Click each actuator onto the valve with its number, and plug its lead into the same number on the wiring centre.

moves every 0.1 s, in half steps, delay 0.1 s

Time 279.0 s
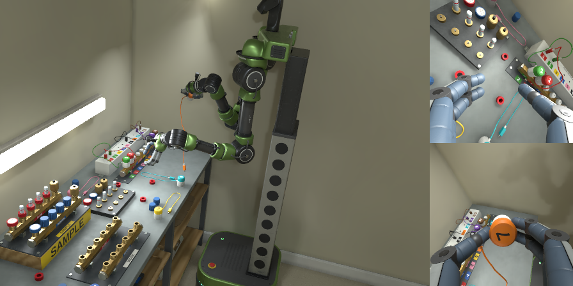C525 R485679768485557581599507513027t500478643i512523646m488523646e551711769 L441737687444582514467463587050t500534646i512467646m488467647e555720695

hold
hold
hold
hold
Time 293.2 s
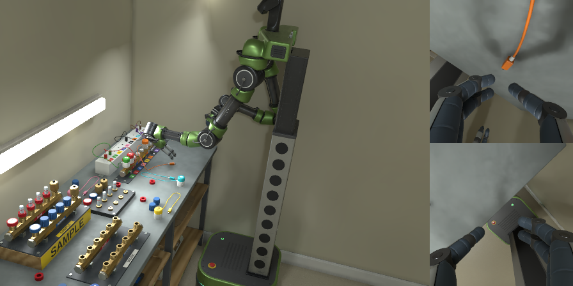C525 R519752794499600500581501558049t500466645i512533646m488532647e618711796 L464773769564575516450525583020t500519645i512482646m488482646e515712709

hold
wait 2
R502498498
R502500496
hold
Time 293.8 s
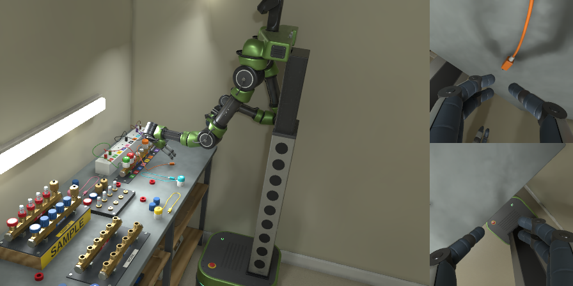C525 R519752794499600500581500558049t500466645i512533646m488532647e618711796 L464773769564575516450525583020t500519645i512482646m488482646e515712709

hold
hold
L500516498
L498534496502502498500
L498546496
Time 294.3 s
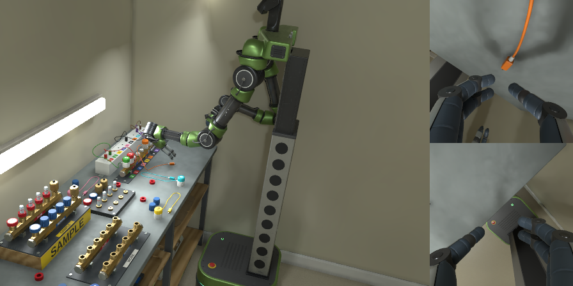C525 R519752794499600500581500558049t500466645i512533646m488532647e619711797 L464773769564575516450525583020t500519645i512482646m488482646e515712710

L498548498
L500542498500500500500
L502536498
hold
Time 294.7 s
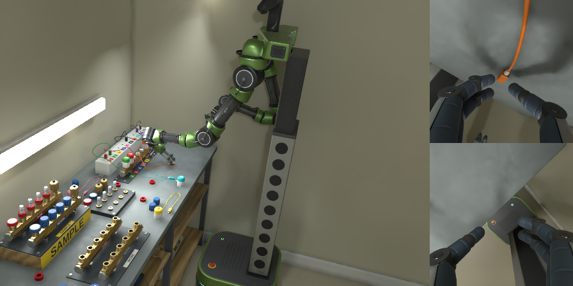C525 R519752794500600500581500558049t500466645i512533646m488532647e619711797 L464780768565574516451525584020t500519645i512482646m488482646e512710711

hold
L502506498
Lt500497500i500504500m500503500
Lt500496500i500505500m500504500
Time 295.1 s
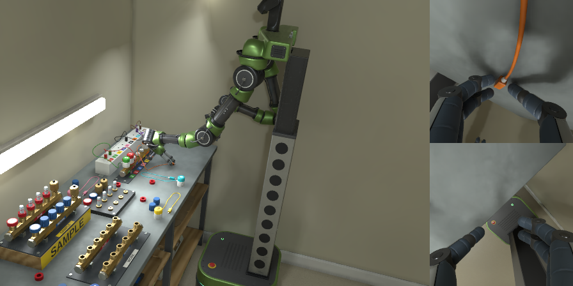C525 R519752794499600500581500558049t500466645i512533646m488532647e619711797 L464783768565574516451524584019t500518645i512482646m488482646e511710711

Lt500497501m500504500
Lt500497501i500505500m500504500
Lt500497501i500505500m500504500
Lt500496500m500504500
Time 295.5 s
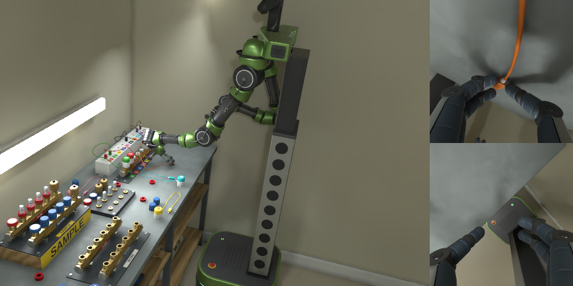C525 R519752794499600500581500558049t500466645i512533646m488532647e618711797 L463783768565574517451524583011t500514645i512485647m488486646e511710711

Lt500495500i500506500m500504500
Lt500500499i500501500m500504501
Lt500501500m500504500
Lm500505500
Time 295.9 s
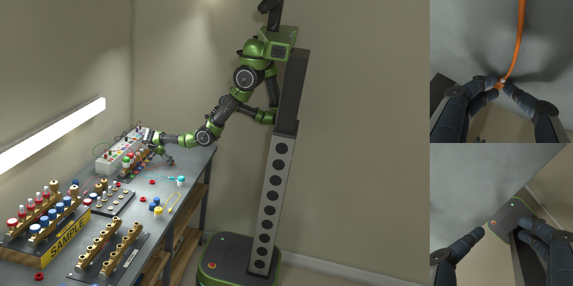C525 R519752794499600500581500558049t500466645i512533646m488532647e618711797 L463783768565574516451525583006t500511646i512486648m488490647e511710711

Lt500491497i500508498m500505498
Lt500477488i500520491m500517491
Lt500465477i500530484m500527484
Lt500466475i500534480m500526484
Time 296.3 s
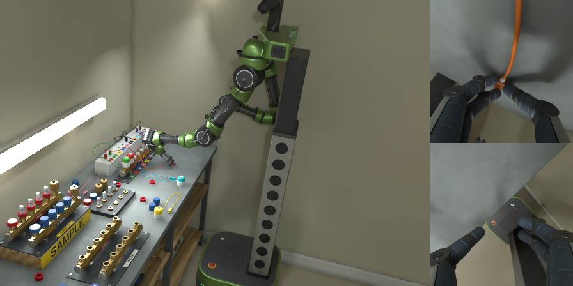C525 R519752794499600500581500558049t500466645i512533646m488532647e618711797 L464783768565574516451525583001t500509645i512487647m488495645e511710711

Lt500470478i500535480
Lt500472480i500536479m500517489
Li500537479
Lt500472481
hold
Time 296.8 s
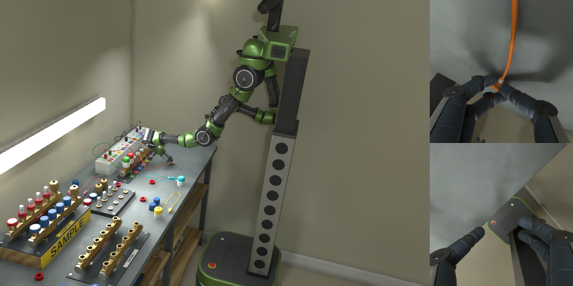C525 R519752794499600500581500558049t500466645i512533646m488532647e618711797 L463783768565574516451525583000t500505642i512486647m488503641e511710711

hold
L504476498500502504500
L502446498501504510500
L492406496501506520500t500474483i500536479m500515490
L480378493502510530500t500479488i500532483m500511493
L467364490500512536500t500484492i500528486m500507496
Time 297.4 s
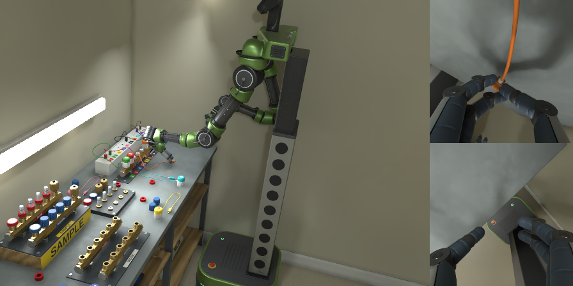C525 R519752794500600500581500558049t500466645i512533646m488532647e618711797 L463777768562577515451523584000t500505642i512486647m488503641e514712710

L457358488500512540500t500485493i500527487m500506497
L447358489500512540500t500481490i500529485m500509495
L439362491500514540500t500477486i500532482m500513492
L434366495500514540500t500474483i500534480m500515490
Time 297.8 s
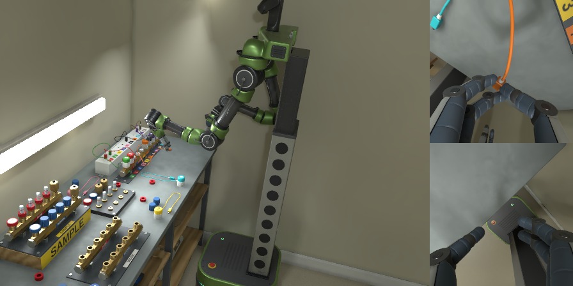C525 R519752794499600500581500558049t500466645i512533646m488532647e619711797 L457756767545588512452513587000t500506643i512486647m488502642e518713708

L428368500500514540500t500471480i500537477m500518488
L424372504500514540500t500474483i500536479m500515490
L418376510500514542500t500479488i500532482m500511493
L415380517500514542500t500484492i500528485m500506496
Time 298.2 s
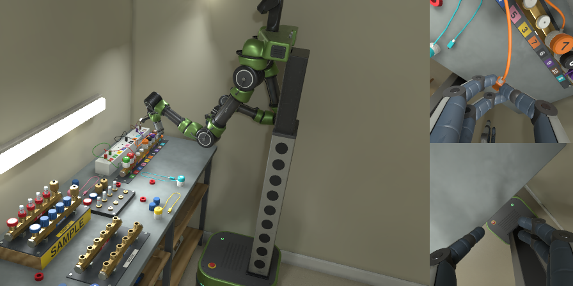C525 R519752794499600500581500558049t500466645i512533646m488532647e618711797 L445736766526596510457503590000t500505642i512486647m488504641e512710711

L409386525500514542500t500490496i500524488m500502499
L406392533500514542500t500491497i500523489m500502499
L402402543500512542500t500490496
L399414557500512544500
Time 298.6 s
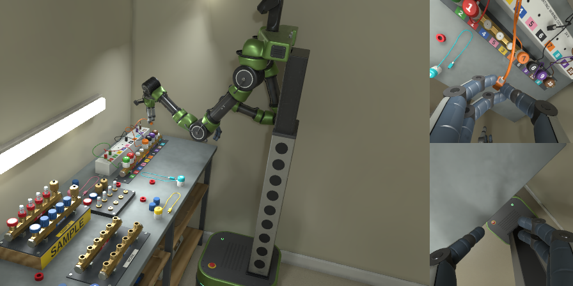C525 R519752794499600500581500558049t500466645i512533646m488532647e619711797 L431719769505600508465494593000t500507644i512486647m488502642e503704716

L400430571500514546500
L405454589500514546500t500486493i500523488m500505497
L411478603501514548500t500483491i500526486m500507496
L426514610501514548500t500479488i500529484m500510494
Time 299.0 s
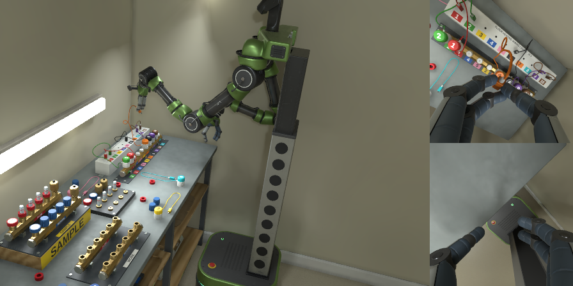C525 R519752794499600500581500558049t500466645i512533646m488532647e619711797 L414707779483598508474487596000t500508644i512486647m488502642e495697723

L442548611503516548500t500476486i500532482m500513492
L461582604503516548500t500473483i500535479m500515490
L477606591503516548500t500471480i500537477m500516489
L492628573501514548500
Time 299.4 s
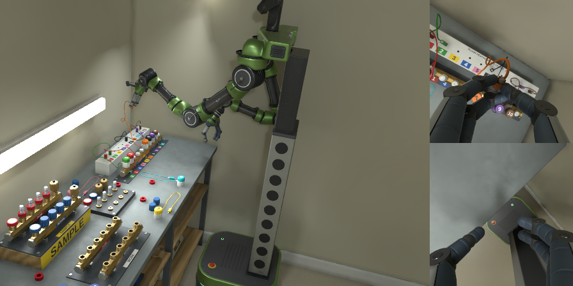C525 R519752794499600500581500558049t500466645i512533646m488532647e619711797 L403711796460591511485482597000t500507643i512486647m488504641e495694729

L503640554501514548500t500471481i500538476
L510650534503514548500t500472482
L513652517502514546500
L512644503502512540500
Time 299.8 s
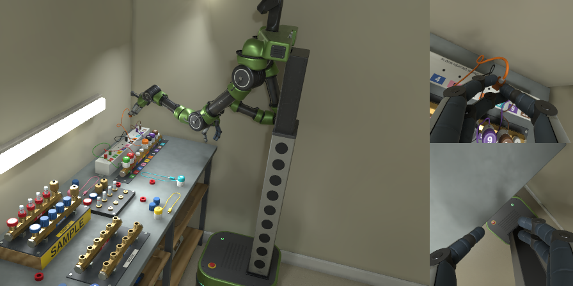C525 R519752794499600500581500558049t500466645i512533646m488532647e619711797 L401731807440579515498480598000t500506643i512486647m488505641e503699729

L510628493502508530500
L505604488501504520500t500474484i500537477m500514491
L501580486t500479489i500533481m500510494
L501550488t500485493i500529484m500506497
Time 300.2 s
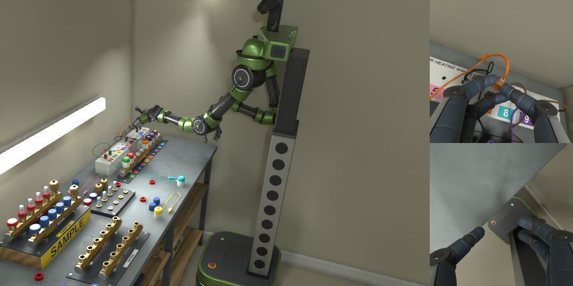C525 R519752794499600500581500558049t500466645i512533646m488532647e619711797 L402751808428567519507479598000t500506643i512486647m488505641e508703727

L502526492t500490496i500525487m500502499
Lt500491496i500524488m500501499
L502502498t500490496i500523488
hold
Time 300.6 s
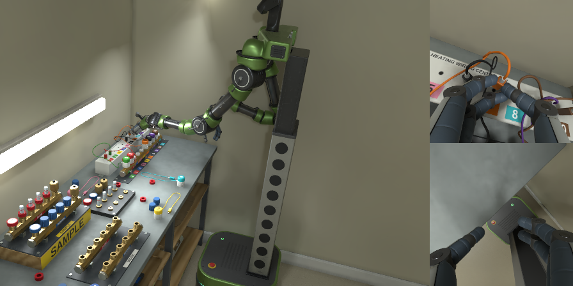C525 R519752794499600500581500558049t500466645i512533646m488532647e619711797 L402758807427565519508480598000t500508644i512487647m488504642e507703727

hold
L502500498504500498500
L504502496508500496500
L504506494512500493500
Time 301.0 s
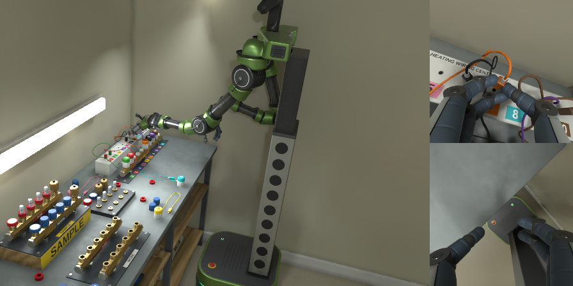C525 R519752794499600500581500558049t500466645i512533646m488532647e619711797 L401758807427565520508479598000t500508645i512487646m488503642e507703727

L506506494514500493500
L504510496
L504512496508502498500
L502518498
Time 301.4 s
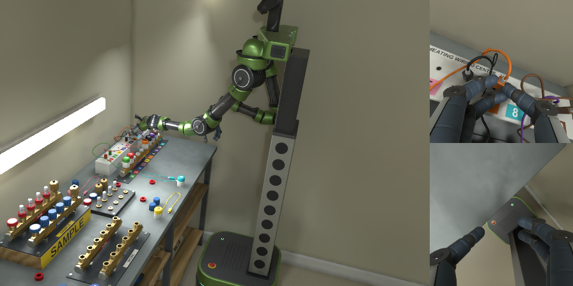C525 R519752794499600500581500558049t500466645i512533646m488532647e619711797 L402759806429566524507473596000t500508645i512487646m488503642e507703726

L500520500
hold
L500512498t500484492i500525487m500505497
Lt500480489i500527485m500508495
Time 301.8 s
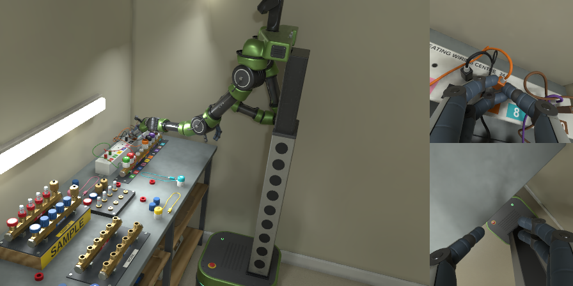C525 R519752794499600500581500558049t500466645i512533646m488532647e619711797 L402761807429566526508471595000t500509645i512488646m488503642e506702727

Lt500476487i500530484m500510494
Lt500473484i500532481m500512492
Lt500470481i500535478m500514490
Lt500469479i500536477m500515489
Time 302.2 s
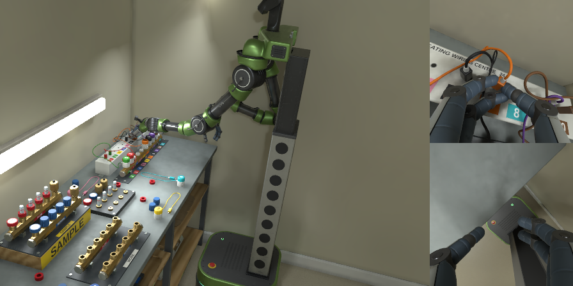C525 R519752794499600500581500558049t500466645i512533646m488532647e618711797 L402762807429566526508471595000t500508644i512488646m488505641e505702727

Lt500470480
L504506494m500514490
L504508492
L504510492
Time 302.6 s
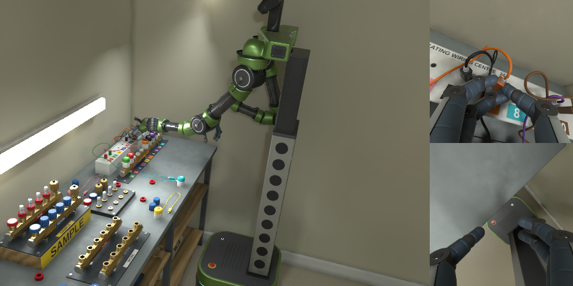C525 R519752794499600500581500558049t500466645i512533646m488532647e618711797 L402762807429566526508471595000t500507643i512487646m488506640e505702727

L504516494
L502520494
L502524494
hold
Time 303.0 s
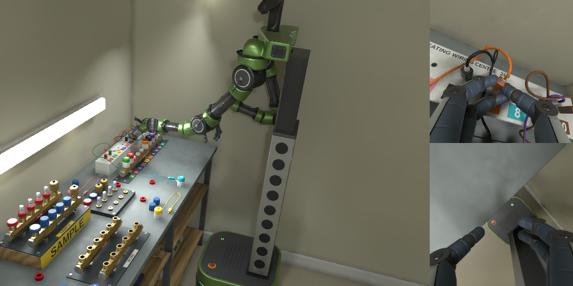C525 R519752794499600500581500558049t500466645i512533646m488532647e618711797 L402762806429565526508471595000t500507643i512487646m488506640e505702727

hold
L502520494498498496500
Lt500467476i500532483
hold
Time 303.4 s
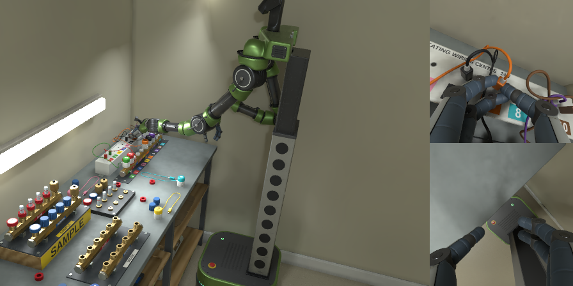C525 R520752794499600500581501558049t500466645i512533646m488532647e618711797 L402763806429565526508471595000t500507643i512487646m488506640e505701727

hold
hold
L502506496500500498500t500475484i500526487m500511493
L502500498500502500500t500491496i500510497m500504498
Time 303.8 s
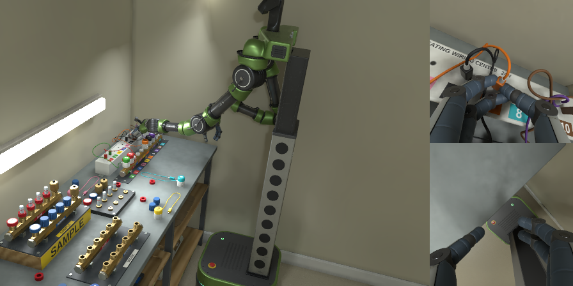C525 R519752794499600500581500558049t500466645i512533646m488532647e618711797 L402763807429566525507471596000t500506643i512487646m488506640e505701728

L502498500t500501500i500499500m500499500
L502498498t500502500i500498500m500498500
Lt500503500i500497500m500497500
L500496496t500503500i500497500m500496500
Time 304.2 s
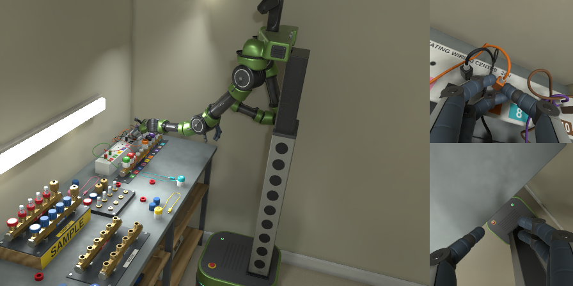C525 R519752794500600500581500558049t500466645i512533646m488532647e618711797 L402763807429566525508471596000t500509643i512484647m488504640e505701727

L500496494t500508501i500494500m500484504
L502494494t500509502i500495500m500481506
L502494494t500508502i500499500m500482506
L500494494i500502500m500484505
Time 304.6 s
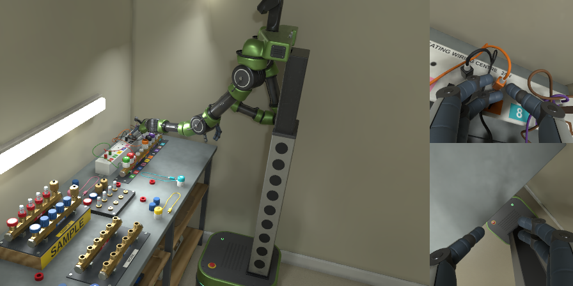C525 R519752794499600500581500558049t500466645i512533646m488532647e619711797 L402763806429566525508471596013t500516644i512479647m488493643e505702727

Lt500503501
L502498496m500496501
Lm500497501
Lm500497501
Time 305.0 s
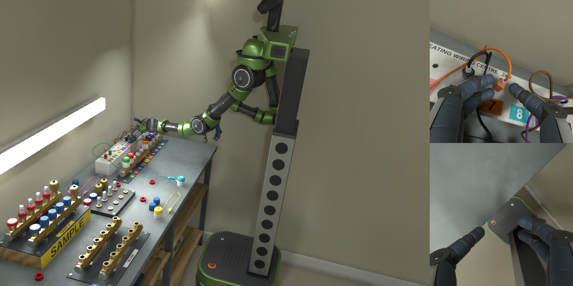C525 R519752794499600500581500558049t500466645i512533646m488532647e619711797 L401762806429566525508471596021t500520645i512481647m488483646e505702726

Lm500496501
hold
L504494498
L512476495m500496501
L520454493m500496501
L528430491m500498501
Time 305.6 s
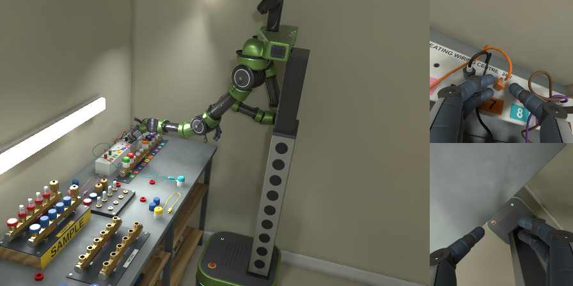C525 R519752794499600500581500558049t500466645i512533646m488532647e619711797 L402762806429566525508472596022t500520646i512481647m488481647e506703726

L535414486t500504500i500496500m500497500
L541402480500498500500t500513500i500487500m500489500
L546396470502496498500t500514500i500486500m500488499
L551400449502492496500t500510500
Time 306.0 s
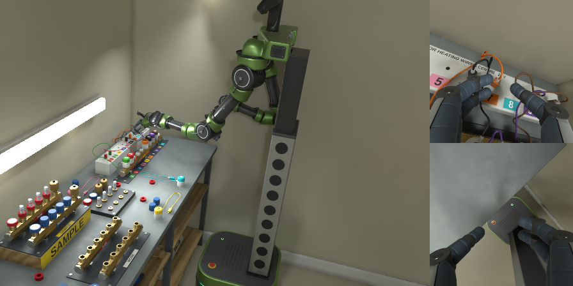C525 R519752794499600500581500558049t500466645i512533646m488532647e619711797 L406750804429566526508471596030t500524646i512478647m488476647e513708721

L558408425504492494500
L561428399504490492500
R500498494500498500500 L562448379504490492500
R491502476500496500500 L559470365504490492500
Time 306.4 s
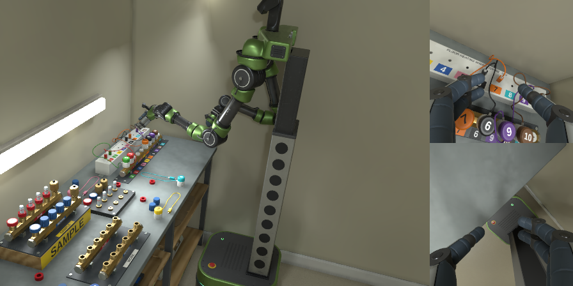C525 R519752794499600500581500558049t500466645i512533646m488532647e619711797 L415736795430567524504470595050t500534646i512467647m488467646e522714714

R479506451500494500500 L555486359504490492500
R466514420500490500500 L551498357504490492500
R454518396500488500500 L549506357504490492500
R448520381500484500500 L546514355504492492500
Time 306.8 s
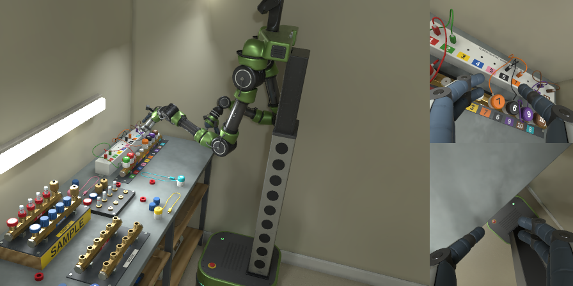C525 R517753789500600500580500561049t500466645i512533646m488532647e616712801 L423733774432570522497468595050t500534646i512467647m488467646e534718703

R445520371500484500500 L546518355504492492500
R443520369498484500500 L544522355504492492500
R443520367498484500500 L544524355502490492500
R443520367498484500500 L543526358502490492500
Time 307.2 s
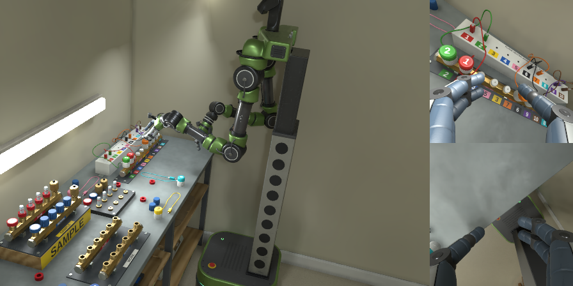C525 R508756770500600501574499567049t500466645i512533646m488532647e601717808 L430735752434572520492466594050t500534646i512467647m488467646e547720695

R443520367498484500500 L543526358502490494500
R443520369498484500500 L543528358504492494500
R445522369498484500500 L543528358504492494500
R445520369500484500500 L543530358504492492500
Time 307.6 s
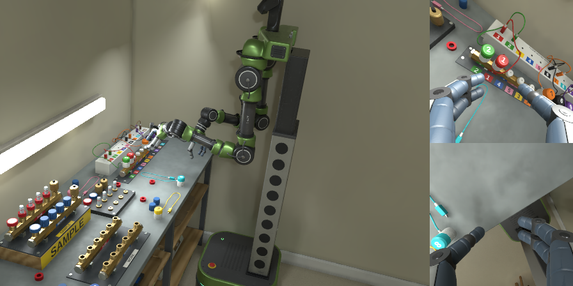C525 R499760750501600500568499573049t500466645i512533646m488532647e585720804 L437740730436575518486465593050t500534646i512467647m488467646e559720692

R443520371500484500500 L543528358502490492500
R443520373498484500500 L543528358502490492500
R447520377498484502500 L543528358502490492500
R454516394498486502500 L543526358502490492500
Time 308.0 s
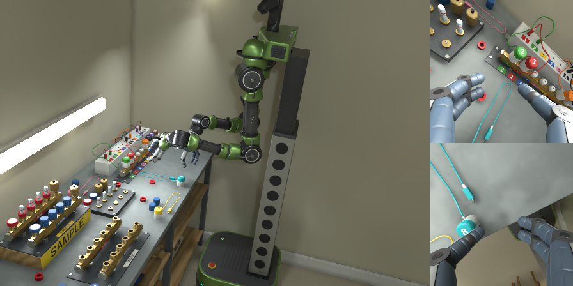C525 R490763730501600501562499579049t500466645i512533646m488532647e569720794 L443744708438577517481464591050t500534646i512467647m488467646e565719696

R466512416498488502500 L545526359502492492500
R479506449 L545524357502492492500
L545522357502492492500
R498500492 L545518359502490492500
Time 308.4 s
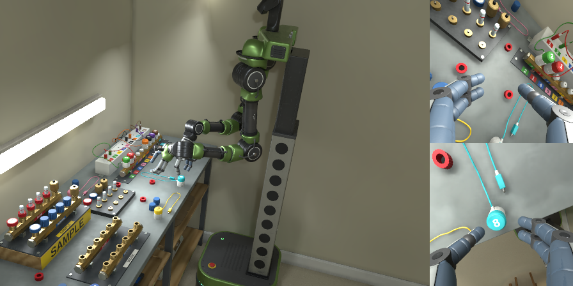C525 R484766715501600500556499583049t500466645i512533646m488532647e559717785 L450749686441579516475463590050t500534646i512467647m488467646e564719700

L545516365502490492500
R502498500500500500500 L540510382502492492500
L533508406502494494500
L521504439
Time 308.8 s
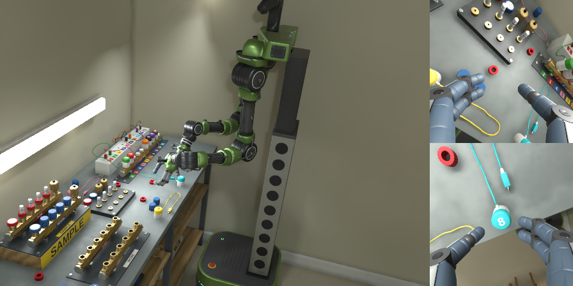C525 R483766714500600500556500583049t500466645i512533646m488532647e559717784 L456751667443581515471463588050t500534646i512467647m488467646e557720699

hold
L505498488
hold
hold
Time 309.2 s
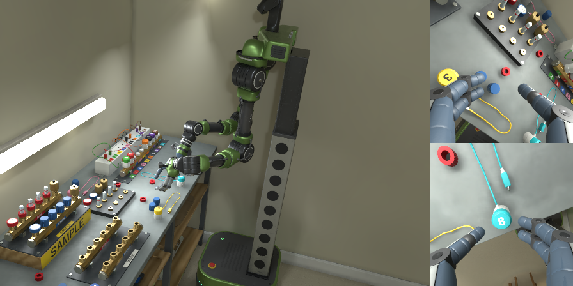C525 R483766713501600500556500583049t500466645i512533646m488532647e559717784 L459752657444582514468463587050t500534646i512467647m488467646e554720697

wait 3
R500498502
R500498504
hold
hold
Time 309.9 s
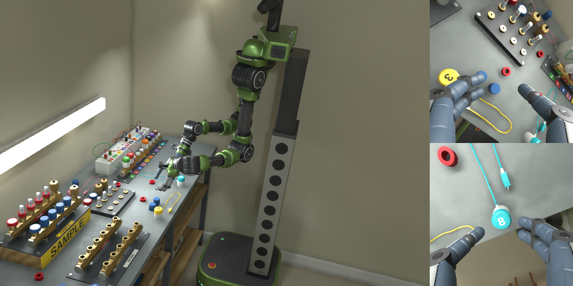C525 R483766714500600500556500583049t500466645i512533646m488532647e559717784 L459752657444582514468463587050t500534646i512467647m488467646e554720697

hold
hold
R502516502
R502532502
R502546502
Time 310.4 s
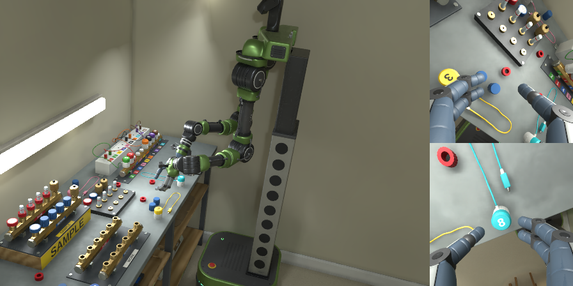C525 R483767714500600500556500583049t500466645i512533646m488532647e559717784 L459752657444582514468463587050t500534646i512467647m488467646e554720697

R502550500500502502500
R502548502
R502540500
R502528502
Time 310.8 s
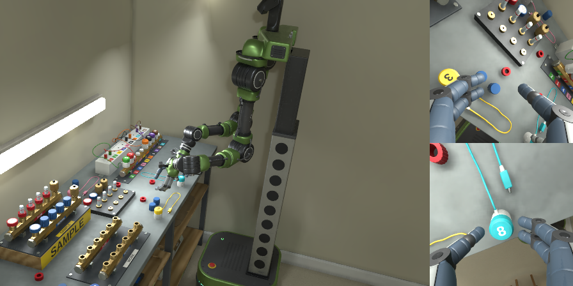C525 R483774714500600500556500583049t500466645i512533646m488532647e559717784 L459752657444582514468463587050t500534646i512467647m488467646e554720697

hold
hold
Rt500504500i500496500m500495500
Rt500512500i500488500m500488500
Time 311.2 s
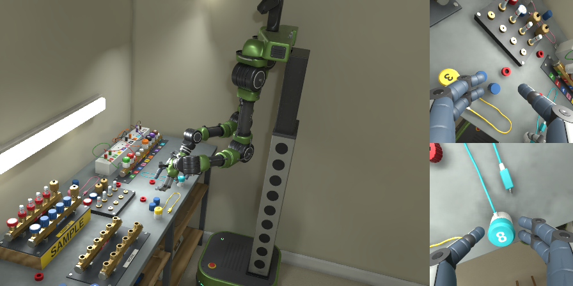C525 R483777714500600500557500582049t500466645i512533646m488532647e559717784 L459752657444582514468463587050t500534646i512467647m488467646e554720697

Rt500512500m500488500
Rt500505500i500496500m500499500
Rt500510496i500493498m500492497
Rt500525489i500483493m500480492
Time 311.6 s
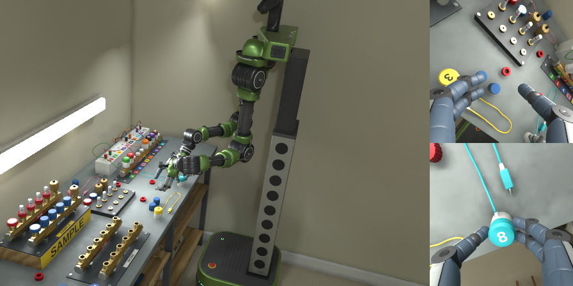C525 R483777714500600500557500582033t500475646i512524647m488525647e559717784 L459752657444582514468463587050t500534646i512467647m488467646e554720697

Rt500536480i500471488m500469486
Ri500471487m500469486
Rt500535480i500469486m500467485
Rt500534481m500466485
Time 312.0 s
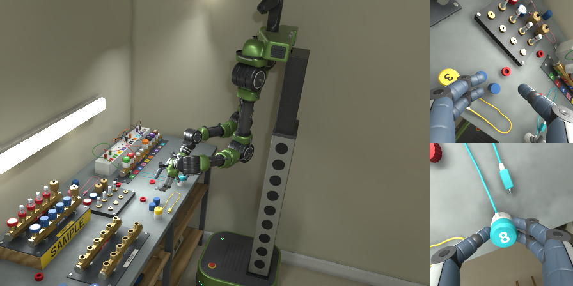C525 R483777714500600500557500582027t500479643i512523646m488524646e559717784 L459752657444582514468463587050t500534646i512467647m488467646e554720697

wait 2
R502472500
R502444502
R502410504507498510500
R502388508517498517500
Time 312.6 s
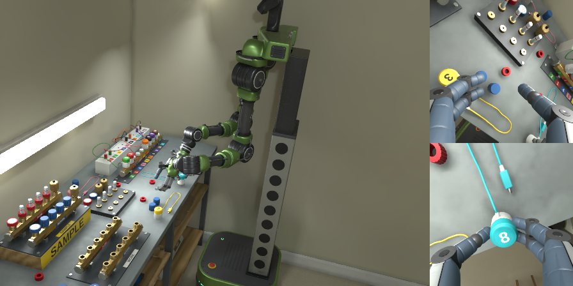C525 R483773714500600500557500582027t500479643i512523646m488524646e559717784 L459752657444582514468463587050t500534646i512467647m488467646e554720697

R503370516525498527500
R503360526530500530500
R502356540534502532500
R501358550534506534500
